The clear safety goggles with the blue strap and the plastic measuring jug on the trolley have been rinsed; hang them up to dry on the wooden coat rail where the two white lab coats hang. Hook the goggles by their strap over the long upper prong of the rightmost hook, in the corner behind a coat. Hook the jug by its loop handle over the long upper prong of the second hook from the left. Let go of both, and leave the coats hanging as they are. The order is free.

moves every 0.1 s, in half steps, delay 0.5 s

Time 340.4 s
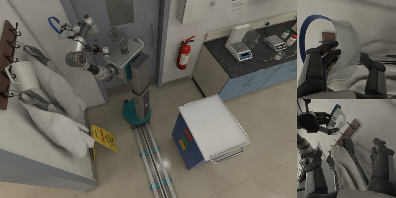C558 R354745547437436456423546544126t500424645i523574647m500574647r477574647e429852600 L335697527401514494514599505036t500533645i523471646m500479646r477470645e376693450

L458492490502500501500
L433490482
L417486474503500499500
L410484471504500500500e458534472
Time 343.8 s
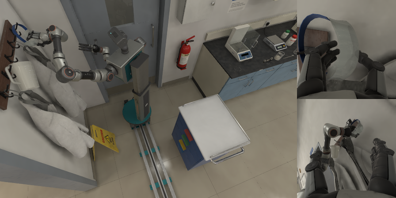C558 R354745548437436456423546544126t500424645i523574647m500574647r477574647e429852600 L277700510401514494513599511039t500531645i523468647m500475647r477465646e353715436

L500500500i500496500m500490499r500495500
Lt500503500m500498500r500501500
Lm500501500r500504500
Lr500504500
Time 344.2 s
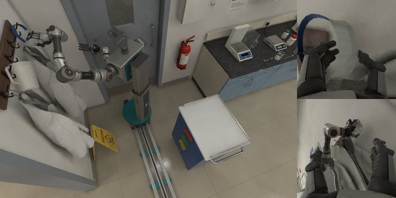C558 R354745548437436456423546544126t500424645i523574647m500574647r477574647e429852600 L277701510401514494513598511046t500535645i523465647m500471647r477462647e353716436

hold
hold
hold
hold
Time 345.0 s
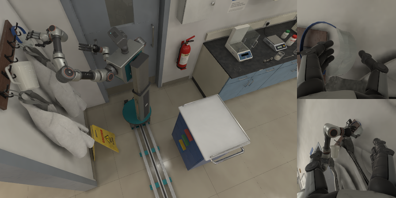C558 R354745548437436456423546544126t500424645i523574647m500574647r477574647e429852600 L277701510401514494513598511065t500542645i523459647m500459647r477459647e353715436

L545500513
L560500519
L579500526
L592500530e525468517
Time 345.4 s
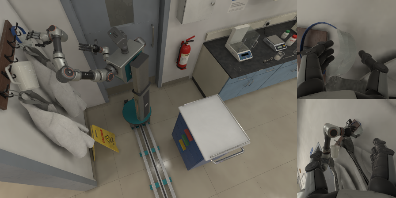C558 R354745548437436456423546544126t500424645i523574647m500574647r477574647e429852600 L277701510401514494513598511065t500542645i523459647m500459647r477459647e353715436

L589500528e524470519
L575500524e524470519
L556500517
L537500512
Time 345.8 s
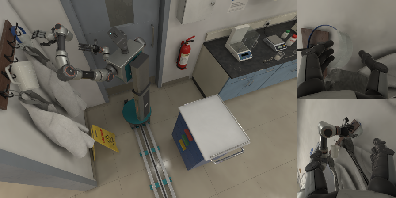C558 R354745548437436456423546544126t500424645i523574647m500574647r477574647e429852600 L288701514401514494513598511065t500542645i523459647m500459647r477459647e356712436

L519500507
hold
hold
hold
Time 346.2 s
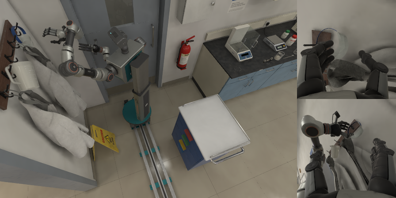C558 R354745548437436456423546544126t500424645i523574647m500574647r477574647e429852600 L306701520401514494513599511065t500542645i523459647m500459647r477459647e361706440

hold
hold
hold
hold
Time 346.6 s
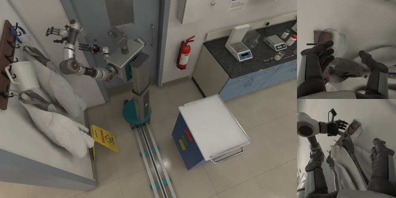C558 R354745548437436456423546544126t500424645i523574647m500574647r477574647e429852600 L310701521401514494513598511065t500542645i523459647m500459647r477459647e364703442

hold
hold
hold
hold
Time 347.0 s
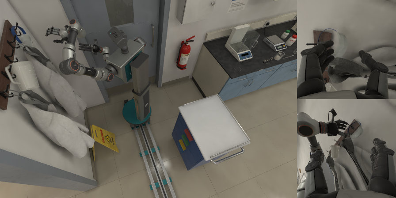C558 R354745548437436456423546544126t500424645i523574647m500574647r477574647e429852600 L310701521401514494513598511065t500542645i523459647m500459647r477459647e364703442

hold
hold
hold
hold
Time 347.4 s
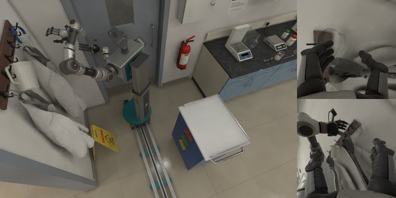C558 R354745548437436456423546544126t500424645i523574647m500574647r477574647e429852600 L310701521401514494513598511065t500542645i523459647m500459647r477459647e363703442

done
